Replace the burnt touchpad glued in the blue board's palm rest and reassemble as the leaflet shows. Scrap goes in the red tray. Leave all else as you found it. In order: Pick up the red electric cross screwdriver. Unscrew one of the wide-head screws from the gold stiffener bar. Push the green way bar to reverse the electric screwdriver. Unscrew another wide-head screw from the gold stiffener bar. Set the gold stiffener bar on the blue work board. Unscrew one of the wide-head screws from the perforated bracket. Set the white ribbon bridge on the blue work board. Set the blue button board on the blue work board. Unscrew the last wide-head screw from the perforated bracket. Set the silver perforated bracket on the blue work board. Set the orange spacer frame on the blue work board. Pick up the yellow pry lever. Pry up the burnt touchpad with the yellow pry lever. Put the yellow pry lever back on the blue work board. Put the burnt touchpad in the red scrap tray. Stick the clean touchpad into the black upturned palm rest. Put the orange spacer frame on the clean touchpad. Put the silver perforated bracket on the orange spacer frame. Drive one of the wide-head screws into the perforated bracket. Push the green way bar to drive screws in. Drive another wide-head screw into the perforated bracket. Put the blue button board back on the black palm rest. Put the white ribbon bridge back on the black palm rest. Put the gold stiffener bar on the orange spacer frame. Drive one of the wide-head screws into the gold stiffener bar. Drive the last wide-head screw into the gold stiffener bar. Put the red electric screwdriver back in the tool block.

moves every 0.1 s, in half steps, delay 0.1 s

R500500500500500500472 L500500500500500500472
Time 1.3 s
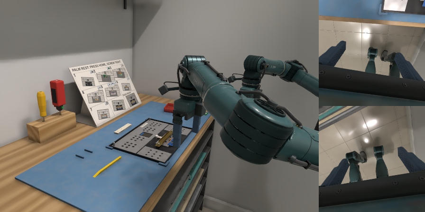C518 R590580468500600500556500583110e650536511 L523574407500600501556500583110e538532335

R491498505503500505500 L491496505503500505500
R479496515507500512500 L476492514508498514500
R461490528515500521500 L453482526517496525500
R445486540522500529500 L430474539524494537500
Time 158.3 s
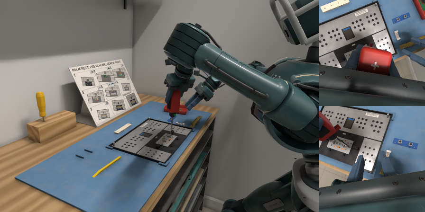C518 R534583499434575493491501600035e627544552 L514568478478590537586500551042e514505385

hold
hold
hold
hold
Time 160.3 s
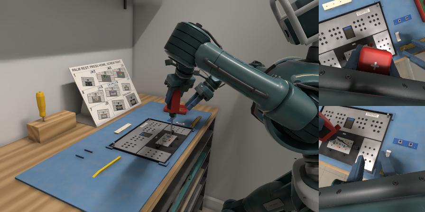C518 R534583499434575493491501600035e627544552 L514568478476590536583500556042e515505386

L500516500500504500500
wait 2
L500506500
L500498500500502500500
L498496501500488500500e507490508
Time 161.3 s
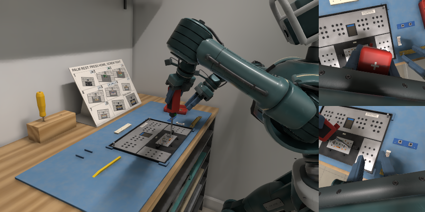C518 R534583499434575493491501600035e627544552 L514567478472590532575500566042e517503388

hold
hold
hold
R492508514498508489540 L500480500500510500500
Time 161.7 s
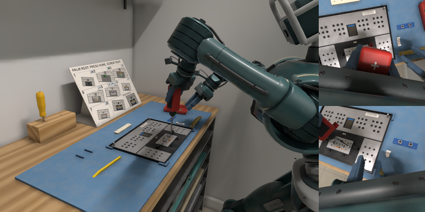C518 R534583499435575493491501600035e627544552 L514567478471590532575500567042e517502388

R483518534496516477540 L499460498500518500500
R471530557492528458540 L489446481500514500500e501484462
R462538574491538445540 L480444458500508500500e501480446
R460540577490540441536 L466460434e493492425
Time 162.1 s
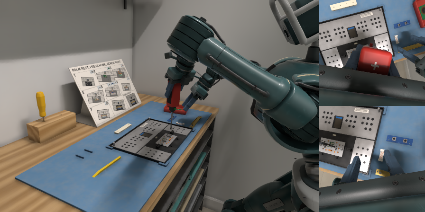C518 R529588508452588499507505600062e615544550 L512558475474590535581500559042e517500381

R461538576490540441500 L456482417e489504411
R467536566490536448500 L450494404e490514401
R475534552493528460500 L446494397e495520394
R484532532496518474500 L443494392e504524393
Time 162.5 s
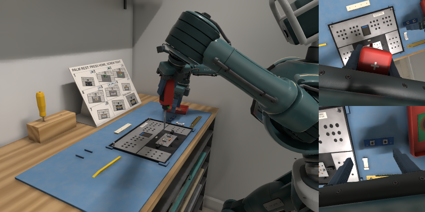C518 R521596523492600500536503593094e596543544 L503554457475590535581500558042e515502360

R493526516500508488500 L442494390e511528396
R499518505 L445494391e515532400
L447492394e520534409
L453494409500500500500e523528426
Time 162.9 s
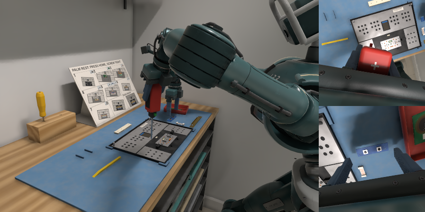C518 R520601526500600499541500591094e593545543 L491553433475590535581500558042e518509338

L460494428
L473496451
L484498470
L492498486
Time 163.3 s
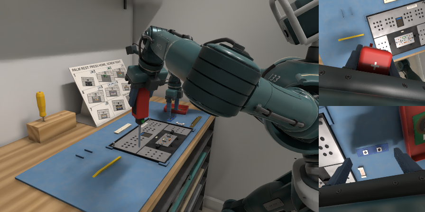C518 R520601526500600500541500591094e593545543 L484553419475590535581500558042e522513329

L497496495
hold
hold
R500502500
R500514500
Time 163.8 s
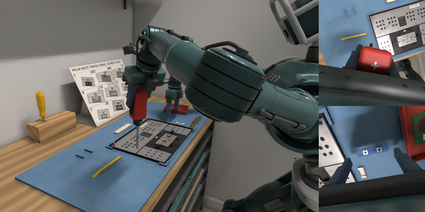C518 R520601526500600500541500591094e593545543 L483552418475590535581500558042e522514329

R501528502
R503536501
R502534499
R500526500
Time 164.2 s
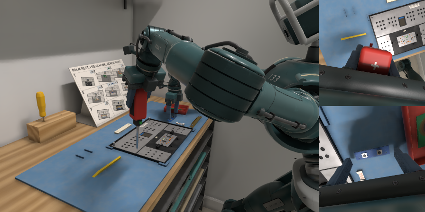C518 R520606527500600500541500591094e594547543 L483552418475590535581500558042e522514329

R500518500500500500487
R500510500
hold
hold
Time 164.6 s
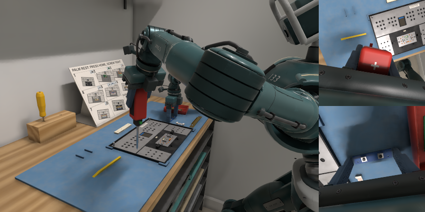C518 R520610526500600500541500591084e593548542 L483552418475590535581500558042e522514329

R501500502
R501486502500500500496
R501466497
R499444479
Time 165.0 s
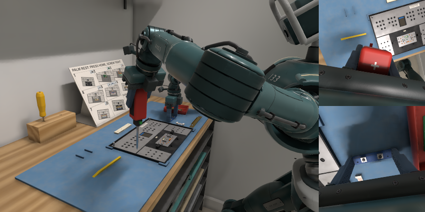C518 R520609527500600500541500591083e593548542 L483553418475590535581500558042e522514329

R499438454
R496458419
R497484388
R497498376
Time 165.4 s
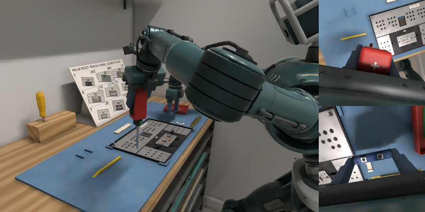C518 R520598517500600500541500591083e591544541 L483552418475590535581500558042e522514329

R496498375e450494467
R496498375e446496460
R497498376
R497498376
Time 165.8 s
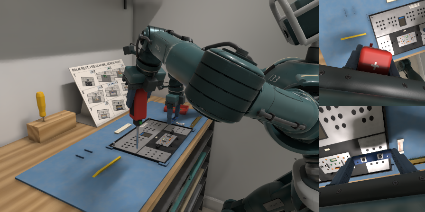C518 R519597486500600500541500591083e577544531 L483552418475590535581500558042e522513329

R497500381
R499504403
R499512431498502501500
R499518463
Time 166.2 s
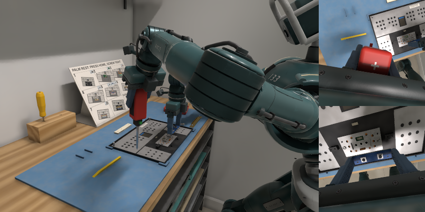C518 R519597465500600500541500591083e569544522 L483553418475590535581500558042e522514329

R500520488
hold
hold
hold
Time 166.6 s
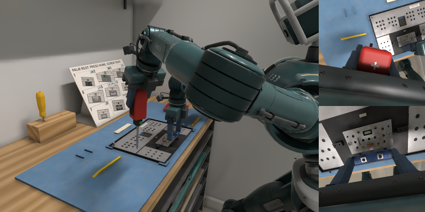C518 R519601461500600499542501591083e567546519 L483552418475590535581500558042e522514329

hold
hold
R498514501500498500500
R498526501
R498528501502498499500
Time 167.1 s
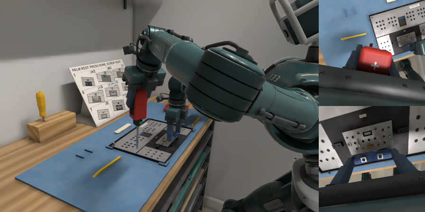C518 R519603461500600499541501591083e567548519 L483552418475590535581500558042e522514329

R501524502
R503518501
R500514500500500500504
R500510500
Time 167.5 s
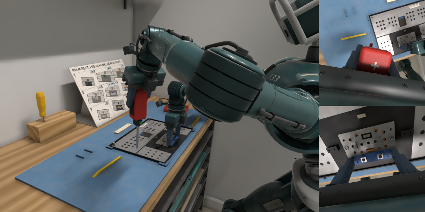C518 R519607461500600500541500591083e567549519 L483552418475590535581500558042e522514329

R500510500
R500508500
R498510501
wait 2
R500504500
R500500500
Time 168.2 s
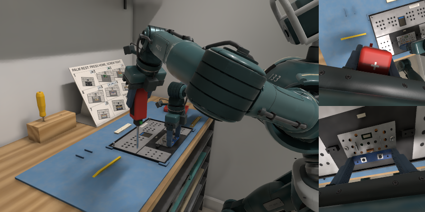C518 R519608461500600500540500591083e567550519 L483552418475590535581500558042e522514329

R500498500
R500496500
hold
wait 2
R500496500
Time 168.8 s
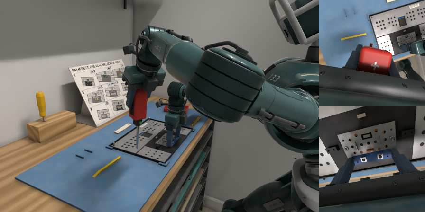C518 R519607461501600500541500591083e567550519 L483552418475590535581500558042e522514329

hold
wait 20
R498500501499500503490
R498502501499500503511
hold
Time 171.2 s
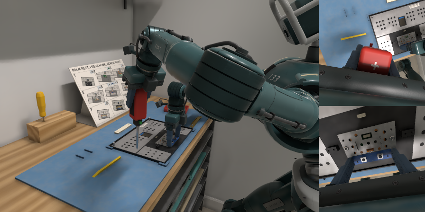C518 R519607461500600500541500591088e567549519 L483552418475590535581500558042e522514329

hold
hold
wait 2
R502484499
R502466503499504498460
